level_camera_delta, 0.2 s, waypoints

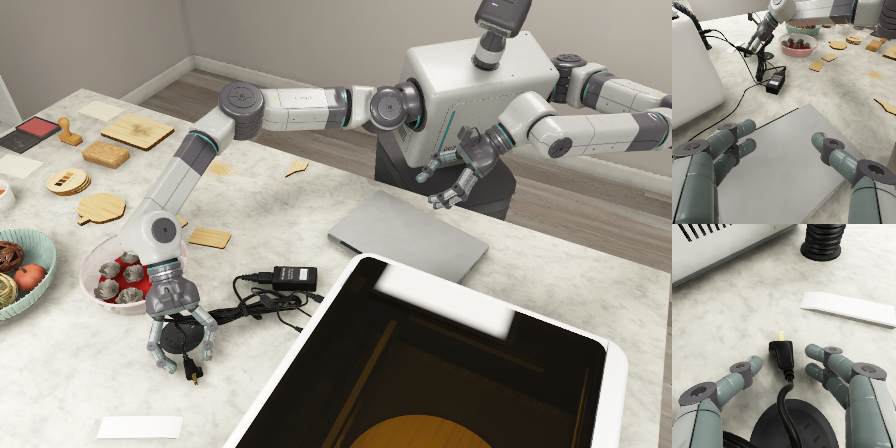R -271 822 520, 24 73 -64, -93 0 -36, 46, tips 0 -32 146, 12 31 146, -12 31 146. L 190 674 823, -78 59 -20, -25 0 97, 60, tips 0 39 145, 12 -38 146, -12 -38 147. Camera 1748, 0 68 73, 100 0 0

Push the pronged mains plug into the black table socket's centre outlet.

R500503501500500500501t500500499i500500500m500500500 L500500500500500500501t500501501i500500500m500500500
